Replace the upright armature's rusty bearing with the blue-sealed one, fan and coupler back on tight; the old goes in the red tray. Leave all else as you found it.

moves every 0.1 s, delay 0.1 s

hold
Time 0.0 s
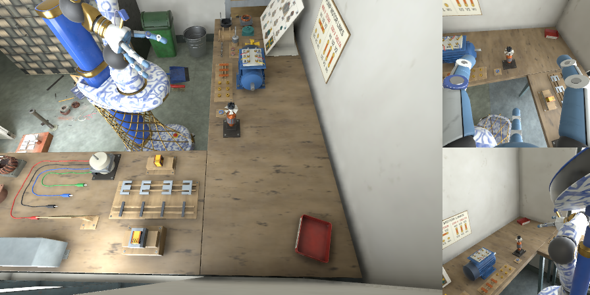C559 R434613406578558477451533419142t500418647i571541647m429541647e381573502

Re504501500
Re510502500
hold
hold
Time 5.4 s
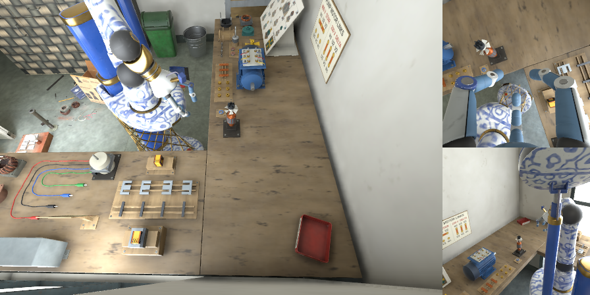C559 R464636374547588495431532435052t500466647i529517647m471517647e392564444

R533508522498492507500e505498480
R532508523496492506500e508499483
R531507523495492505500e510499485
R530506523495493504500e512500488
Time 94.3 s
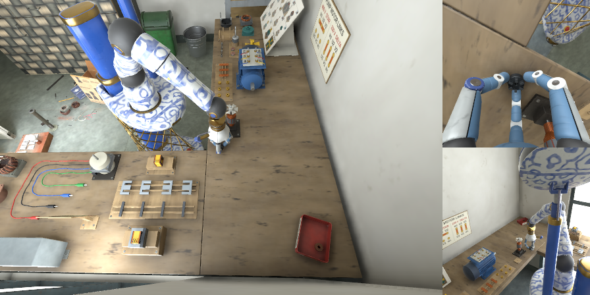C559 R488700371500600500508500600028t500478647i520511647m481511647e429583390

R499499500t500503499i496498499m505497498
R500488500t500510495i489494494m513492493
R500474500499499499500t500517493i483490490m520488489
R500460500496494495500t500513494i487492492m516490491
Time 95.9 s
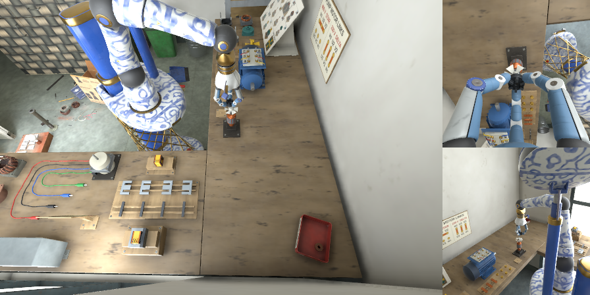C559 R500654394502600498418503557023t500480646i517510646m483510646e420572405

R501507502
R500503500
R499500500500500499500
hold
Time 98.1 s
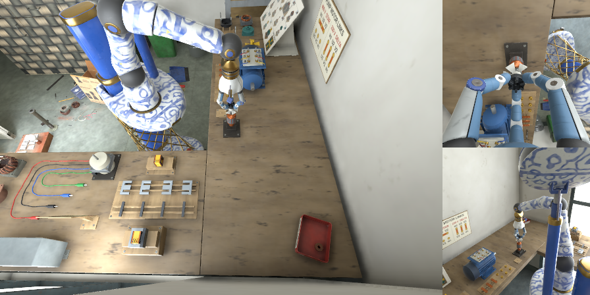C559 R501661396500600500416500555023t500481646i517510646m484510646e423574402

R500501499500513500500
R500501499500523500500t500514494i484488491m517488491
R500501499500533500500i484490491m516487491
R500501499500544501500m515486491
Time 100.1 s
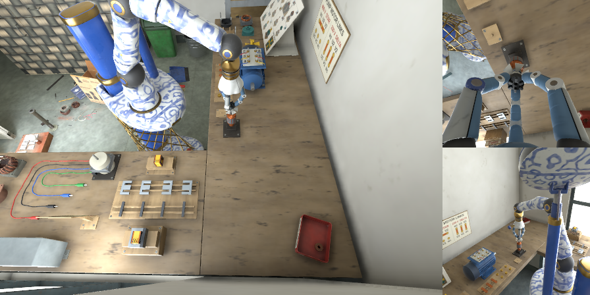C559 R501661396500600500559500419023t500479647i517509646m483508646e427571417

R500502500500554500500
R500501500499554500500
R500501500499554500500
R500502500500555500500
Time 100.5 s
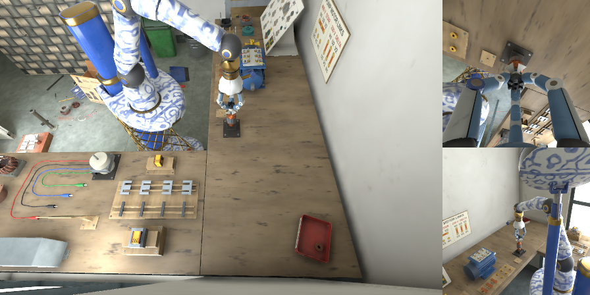C559 R501661396500600500480500402023t500479646i517509646m483508647e428571420

R500502499500554500500
R500502499500555500500
R500502499500554500500i487491493m515490492
R501501499500546501500
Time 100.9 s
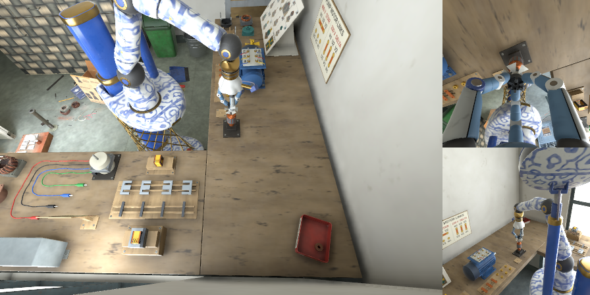C559 R501661396501600500414501448023t500479646i517509646m483508647e429571422

R501501499500538501500
R500502499499522500500
hold
R500501499500501500500
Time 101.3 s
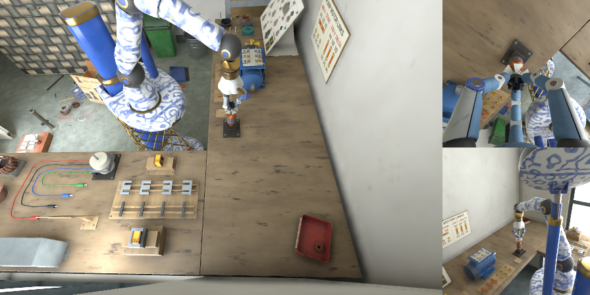C559 R501661396500600500400500491023t500480646i517509646m483509647e429571424

hold
R500500500
Ri487490493m516490491
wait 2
R500501499500499500500t500512495i489491494m513491493
R501502499500496500500t500505498i495496498m506496498
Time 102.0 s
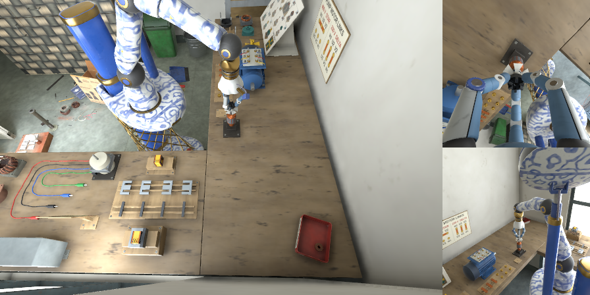C559 R501661396500600500400500491023t500480646i517509646m483509647e429571424

R501502499500485500500t500499500i501500500m500501500
R500502499500472500500i501500500m499501500
R500502499500459500500t500498500i502500500m499501500
R500501499500450500500t500498500i502500500m499501500
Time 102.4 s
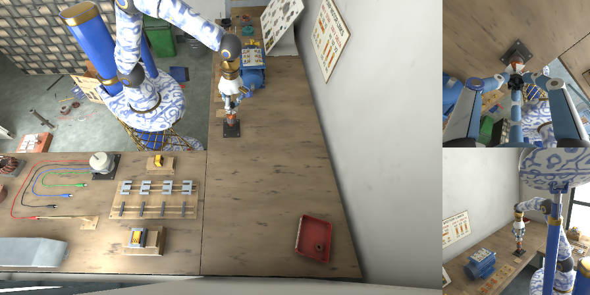C559 R501661396500600500405500468027t500478647i518511646m481510647e429571423

R500500500500446500500t500496500i504502500m498502499
R500499500500445500500t500496500i503502500
R500499500500444500500t500498500m497502500
R500500500500446500500i501501500
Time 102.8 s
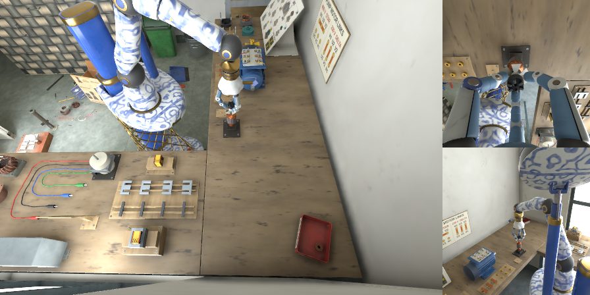C559 R501661396500600500457500410033t500474647i521512646m479511647e429571421

R500500500500446500500m499501500
R500500500501445500500
R500500500501446500500
R500500500500446500500
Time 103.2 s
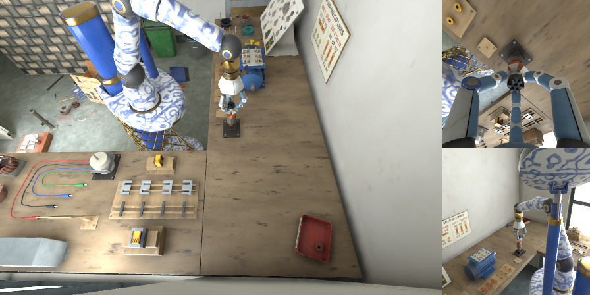C559 R501661396500600500538500408036t500474647i522513646m477513647e428571418

R500500500500445500500
R500500500500445500500
R500500499500445500500
R500499500500446500500i501500500
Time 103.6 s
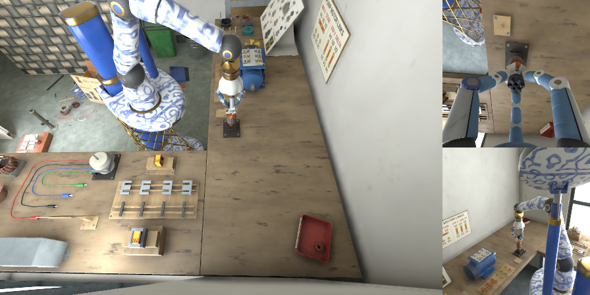C559 R501661396500600500594500466036t500474647i522513646m477513647e427571416

R500499500500446500500
R500500500500445500500
R500500500500445500500
R500500500500446500500
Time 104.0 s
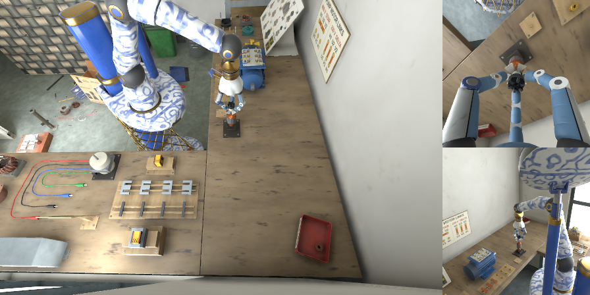C559 R501661396500600500588500548036t500474647i523513646m477513647e426572413

R500500500500446500500
R499500500500446500500
R499500500500445500500
R500500500500445500500
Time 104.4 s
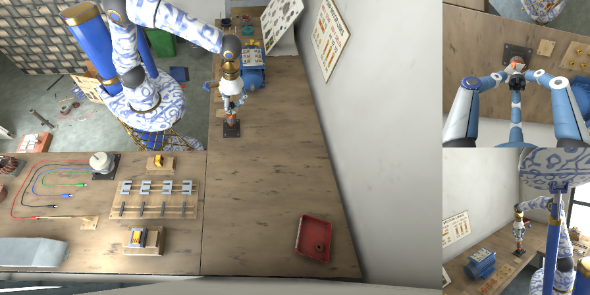C559 R501661396501600500534500594036t500474647i523513646m477513647e425572410

R500499500500446500500
R500499500500447500500
R500500500500454500500
R500500500500463500500
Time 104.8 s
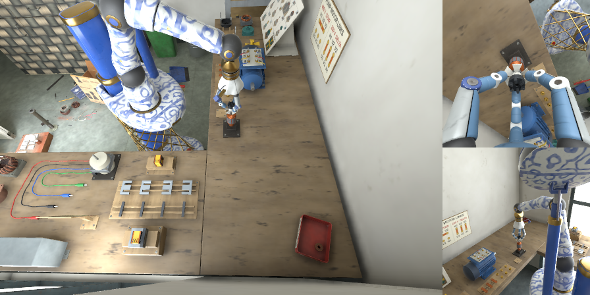C559 R501661396500600500444500583036t500474647i523513646m477513647e424573406

R500500500500478500500
hold
hold
Rt500503500i498499500m503499500
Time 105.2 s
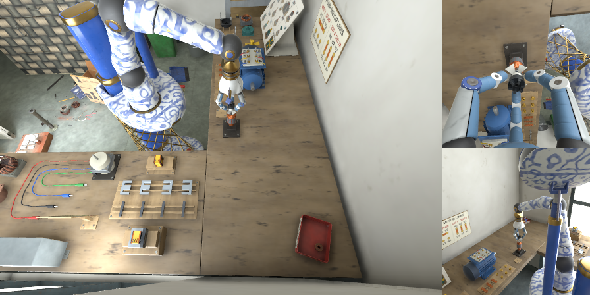C559 R501661396500600500419500558036t500474647i523513646m477513647e424574404

R500499500500502500500t500505500i496498500m504498500
R500499500500503500500t500505500m504498500
R500499500500506500500t500505500i496498500m504497500
R499499500500518500500t500505500i496498500m500500499
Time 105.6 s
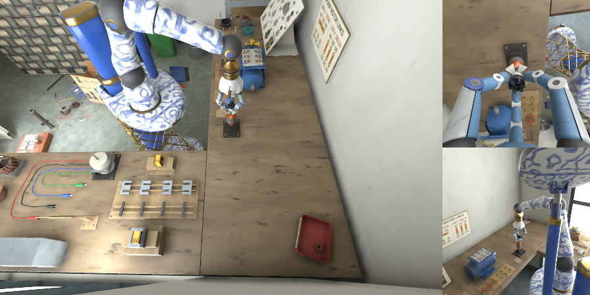C559 R501661396500600500420500560031t500477647i521511646m480512647e424574404

R500500500500532500500t500505500i496498500m500500499
R500500500500545500500t500503499i497499499m505497498
R500500500500553500500t500507496i490496495m512493495
R500500501500557500500t500512493i484493491m517490492
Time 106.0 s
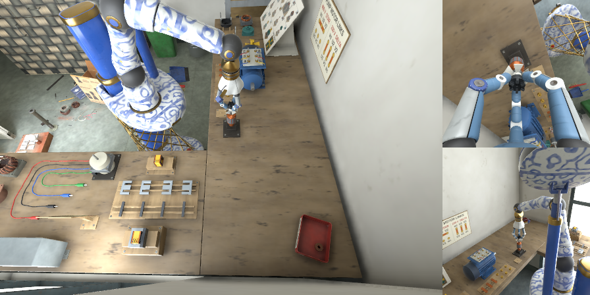C559 R501661396500600500455500589026t500481647i519510647m480511646e424573407

R500500501500558500500t500513494i482492491
R500500500500558500500t500512494
R500499500500558501500
R500499500500559501500
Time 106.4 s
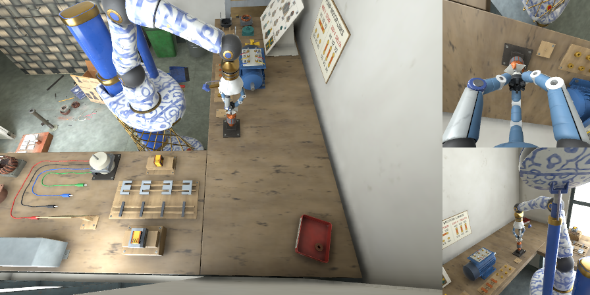C559 R501661396500600500540500592023t500482646i519508646m483510646e425572411

R501500500499558500500i482494491
R501499500499558500500
R501499500500558500500
R501500500500558500500
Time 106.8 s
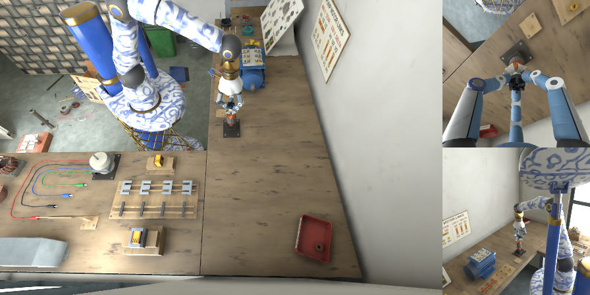C559 R501661396500600500597500526023t500482646i519508646m483510646e427572414

R501500499500558500500
R501499499500558500500
R501499499499558500500
R501500499499559500500
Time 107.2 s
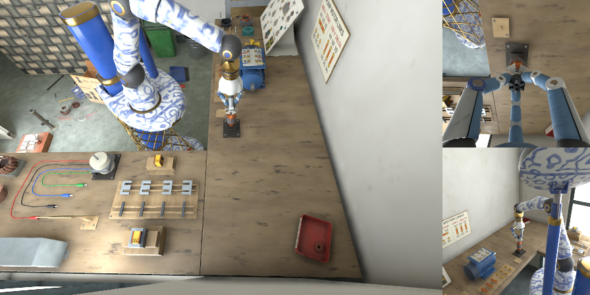C559 R501661397500600501581500442023t500481646i519508646m483509646e427571417

R501500498500557500500
R501499498500558500500
R500500498499558500500
R500500498499558500500i483495492m516494493
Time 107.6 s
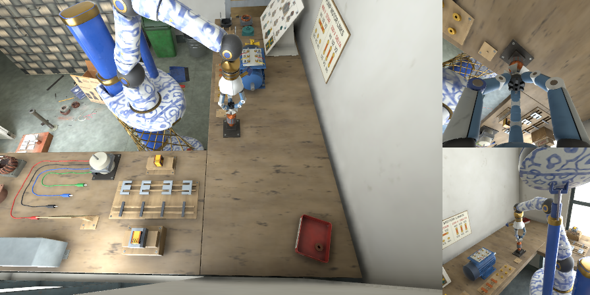C559 R501661397500600501505501400023t500481646i518508646m482509646e429571420

R500499498500559500500
R500500498500559500500
R499500498499557500500
R499500498499548500500
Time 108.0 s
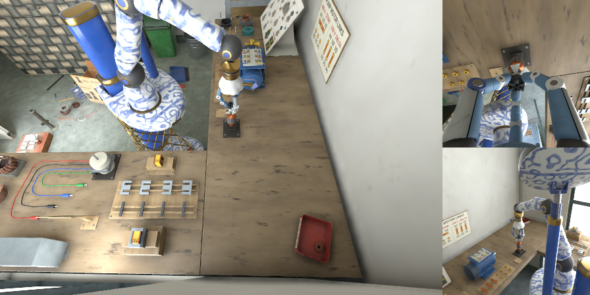C559 R501661397500600501426501433023t500481646i518509646m482509646e429571423

R499500498499535500500
R499499499500519500500
hold
hold
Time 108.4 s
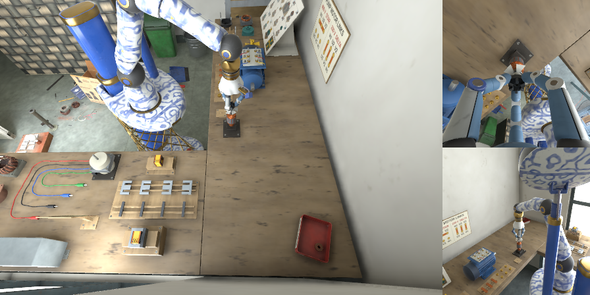C559 R501661396500600500402500481023t500482646i518509646m482510646e430571424

Rt501509496i487495494m513495494
R499500499499496500500t500503499i496498499m504498499
R499500499499484500500t500499500i501500500m499500500
R499500499500470500500t500499500i501501500m499501500
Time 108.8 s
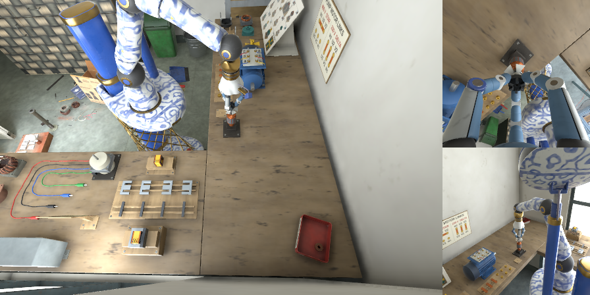C559 R501661396500600500402500480024t500481646i518509646m482509646e430571424

R499500499500457500500t500499500i502501500m499502500
R500500499500447500500t500498500i502501500m499502500
R500500499500442500500t500497500i503502500m498503500
R499500500500442500500t500498499i502501500m498502500
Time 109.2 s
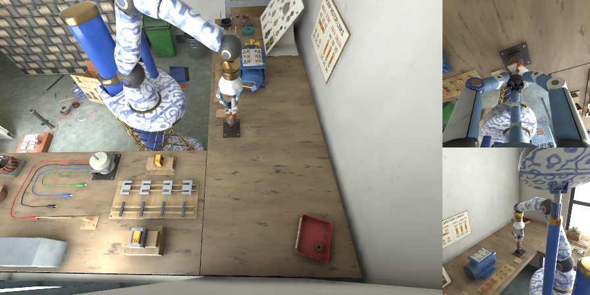C559 R501661396500600500432500427029t500478647i520510646m479511647e429571423

R499499500500441500500t500498499
R500499500500441500500
R501500500500441500500t500499500i500501500
R500500500500442500500i501501500
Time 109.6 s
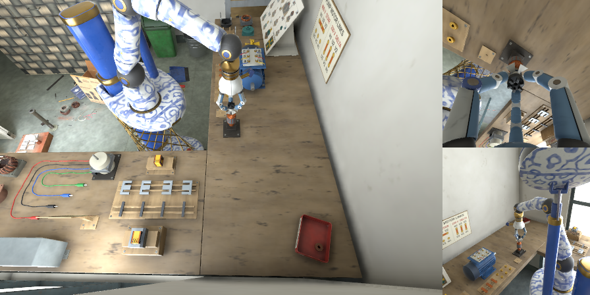C559 R501661396500600500515500401034t500475646i522511646m477512647e428571420

R500500500501441501500i501502501
R500500500501441501500t500499501e498501489
R500500500500442500500
R499499500500442500500
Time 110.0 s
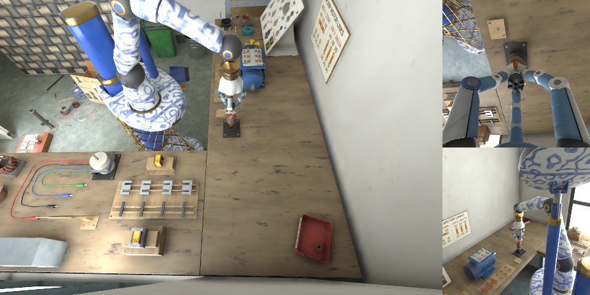C559 R501661396500600500587500450035t500474646i523513647m477513647e427571416

R500499501500442500500
R500500500501442500500
R500500500501442500500
R500500499500441500500
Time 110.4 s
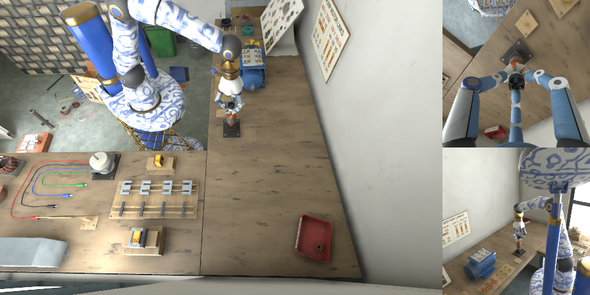C559 R501661396500600500593500536036t500474647i523513647m477513647e426572413

R500500500500442500500
R500500500500442500500
R500500500500441500500
R500500500500442500500
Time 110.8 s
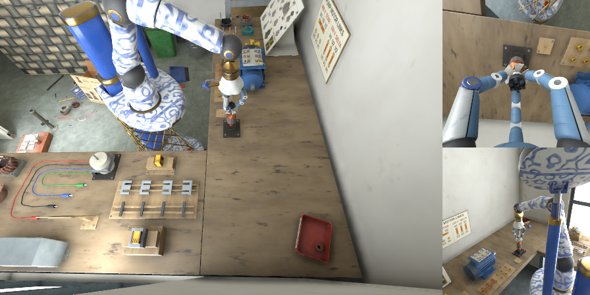C559 R501661396500600500530500595036t500474647i523513647m477513647e425572410

R500500500500441500500
R500500500500444500500
R499500500501452500500
R499499500501462500500
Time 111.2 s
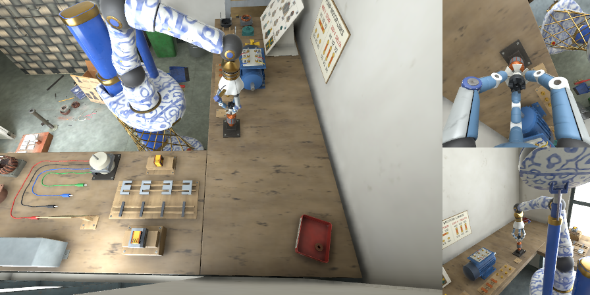C559 R501662396500600500445500584036t500474647i523513647m477513647e425573406

R500499500500478500500
hold
hold
hold
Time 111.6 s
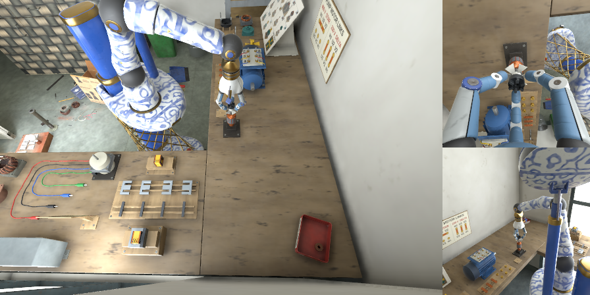C559 R501661396500600500419500558036t500474647i523513647m477513647e424574404

Rt500506500i495497500m505498500
R500500500500502500500
R500500500500503500500t500506500i494497500m505498500
R500500500500506500500t500506500i494497500m502499500
R500500499500518500500t500503498i496498498m503498498
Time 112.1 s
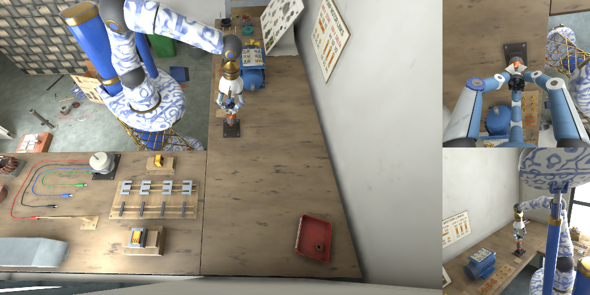C559 R501661396500600500420500560027t500479647i519511647m481511647e424574404

R500500500500532500500t500507496i490495494m510494495
R500500500500545500500t500511495i485492492m515489492
R500500500499553500500t500512494i483492491m516489491
R500499500499557500500t500512494i482492491m516488491
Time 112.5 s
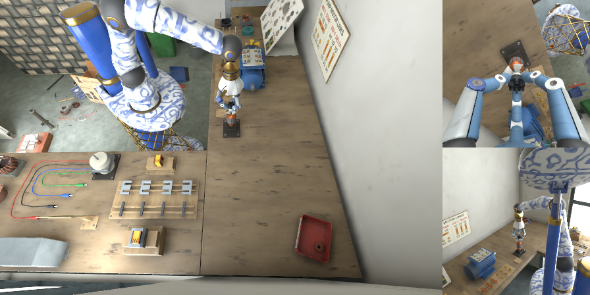C559 R501662396500600500447500585025t500481646i518509647m482512646e425573406

R500499500500559500500
R500499500500558500500
R500499500500558500500t500512495i482493491
R501499500499558500500
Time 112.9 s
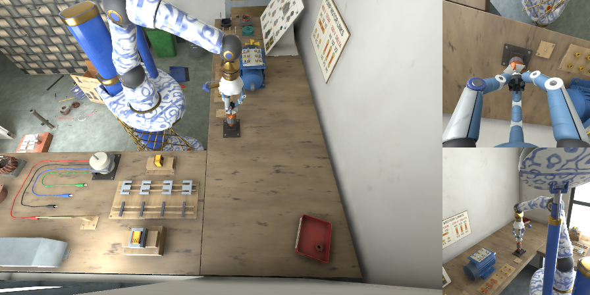C559 R501662396500600500541500591023t500481646i518509646m483511646e426572411

R501499499499558500500
R501499499500558500500
R501499499500558500500
R500499499500558500500
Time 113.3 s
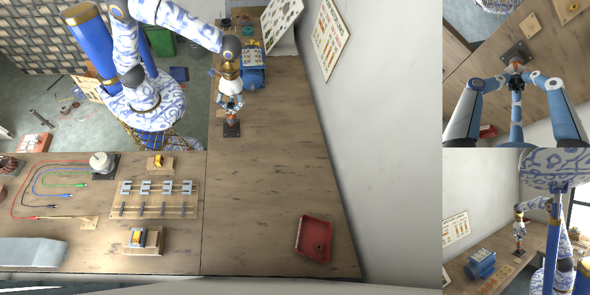C559 R501662396500600500593500536023t500481646i518509646m483511646e427572414

R500499499500558500500
R500499499499559500500t500513494i481495491m514489492
R500499499499558500500
R500500499500558500500
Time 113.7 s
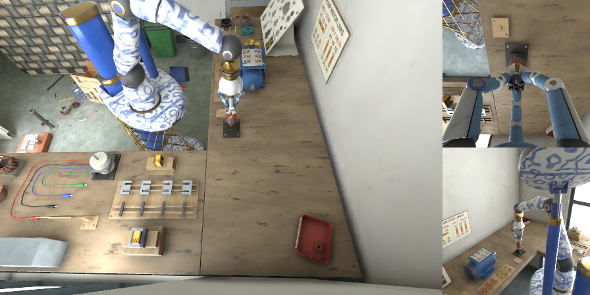C559 R501662396500600500581500441023t500481646i518508646m483511646e428571417

R500500498500557500500
R500499498499558500500
R500499499499559500500
R499500499500558500500
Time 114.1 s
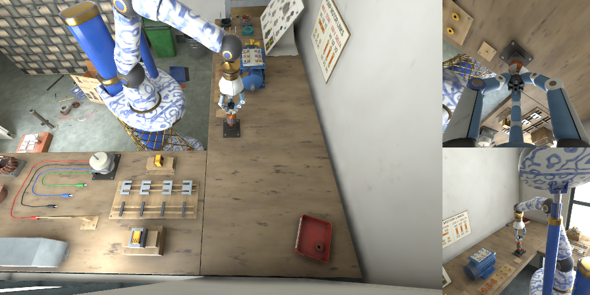C559 R501662396500600500506500400023t500480646i516509646m482510646e429571420

R499500499500558500500i484494492m516489491
R499499499499558500500
R499499499499557500500
R499500499500547500500
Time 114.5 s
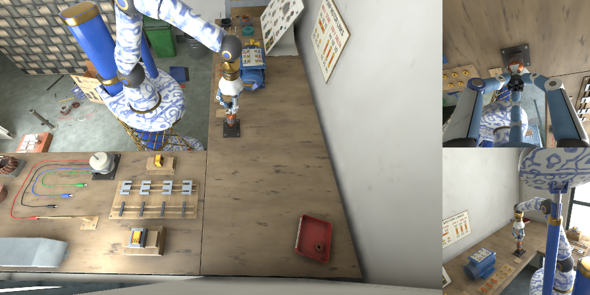C559 R501662396500600500426500433023t500481646i516509646m481510646e429571423

R499500500500535500500
R500499500500519500500
R500499500500506500500
hold
